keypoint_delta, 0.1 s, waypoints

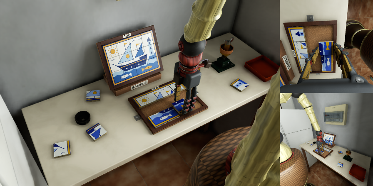R 163 793 721, 0 100 1, 50 1 -87, 56. Camera 1663, 0 72 70, 100 0 0

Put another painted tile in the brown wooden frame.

R500506500504501495497500506
